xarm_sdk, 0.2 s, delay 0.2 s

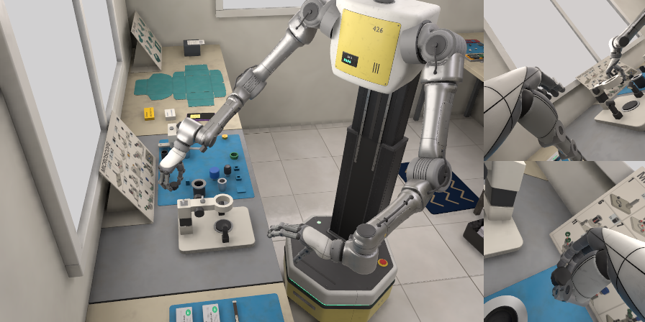R 676 -411 826, 1 0 -100, 100 -3 1, 29, tips 14 25 134, 25 70 135, 7 70 135, -11 47 60. L 672 157 928, 30 -68 -67, -27 61 -74, 104, tips 9 10 133, 25 -112 135, 6 -113 135, -11 -113 131. Base. Camera 1396 696 1891, -57 -57 -59, -71 70 1
right.set_servo_cartesian([676.1, -411.1, 825.7, 179.4, 0.2, 88.3])
right.set_gripper_position(235)
right.move_thumb(14.4, 25.2, 134.1)
right.move_index(25.4, 70.3, 134.7)
right.move_middle(7.0, 69.9, 135.0)
right.move_ring(-10.6, 46.8, 60.4)
left.set_servo_cartesian([671.7, 156.6, 927.6, -131.9, 0.1, -156.0])
left.set_gripper_position(850)
left.move_thumb(8.8, 10.0, 133.1)
left.move_index(24.9, -112.4, 134.9)
left.move_middle(6.5, -112.6, 135.3)
left.move_ring(-11.4, -113.3, 131.3)
base.move(0.0, 0.0, 0.0)

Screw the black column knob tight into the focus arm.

right.set_servo_cartesian([694.0, -372.2, 871.7, 180.1, -0.2, 106.6])
right.set_gripper_position(116)
right.move_thumb(14.4, 39.2, 131.1)
right.move_index(24.5, 64.2, 133.2)
right.move_middle(6.6, 62.5, 132.3)
right.move_ring(-10.6, 46.9, 60.4)
left.set_servo_cartesian([671.8, 156.7, 927.6, -131.9, 0.1, -156.0])
left.move_thumb(8.8, 9.9, 133.1)
left.move_middle(6.5, -112.5, 135.3)
